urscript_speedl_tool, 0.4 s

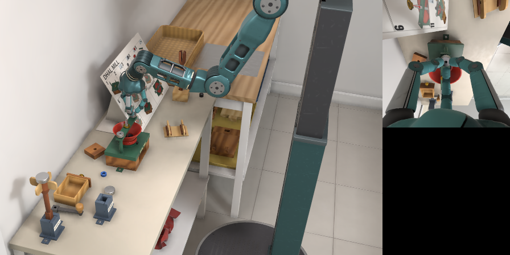R -182 1055 1574, 1 100 0, 74 -1 -68, 14, tips 0 -15 152, 13 8 153, -13 8 153. Base. Camera 1229, 2 58 81, 100 -4 0

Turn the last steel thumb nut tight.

speedl(in_tool([-0.001, -0.002, 0.025, 0.00, 0.01, -0.19]), a=5)
rq_move(232)
set_thumb([0.000, -0.002, 0.000])
set_index([0.000, 0.000, 0.000])
set_middle([0.000, 0.000, 0.000])
set_base([0.000, 0.000, 0.000])
